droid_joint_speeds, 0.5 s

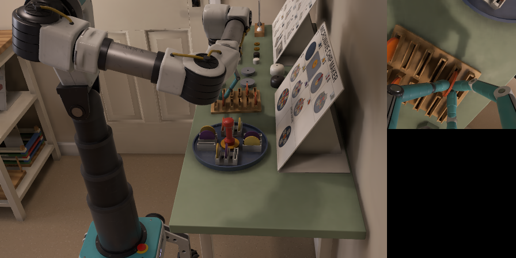R joints 72 8 -85 91 -107 84 80, 411 171 913, 0 14 -99, -100 -1 0, 4, tips 0 -10 200, 6 4 200, -7 5 200. Torso joints 430. Base. Camera 498 -1119 1680, -12 81 -57, 99 9 -9

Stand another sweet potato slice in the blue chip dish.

[0.04, 0.01, 0.03, 0.03, 0.04, 0.04, 0.01, 1.00, 0.000, 0.017, -0.005, -0.005, -0.005, -0.003, 0.015, -0.011, -0.003, 0.000, 0.000, 0.000, 0.000]
